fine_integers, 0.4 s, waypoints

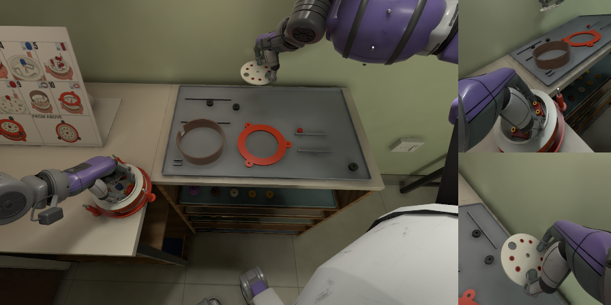R 513 -356 133, -1 0 -100, 99 -17 -1, 24, tips 16 20 107, 16 73 108, 7 44 67, -10 42 60. L 417 94 40, -19 -22 -96, -67 74 -4, 14, tips 16 -26 124, 15 -68 125, 7 -43 68, -10 -41 60. Base. Head -29 60. Camera 131 -33 532, 44 -25 -86, -49 -87 0
51292,-35555,13326,-24021,-20211,85,2358,1624,2016,10663,1645,7306,10784,668,4443,6717,-994,4196,5959,41683,9369,3995,10295,-26881,1976,1444,1574,-2605,12442,1541,-6769,12500,681,-4328,6821,-1010,-4127,6035,0,0,0,-5097,10408

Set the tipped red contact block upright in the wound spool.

51292,-35556,13329,-24020,-20209,83,1961,1614,2215,10570,1688,7005,10681,669,4443,6727,-996,4194,5967,41672,9368,4004,10296,-26878,1975,1429,1528,-2553,12444,1538,-6786,12507,677,-4329,6859,-1009,-4089,6068,2,8,0,-5106,10396
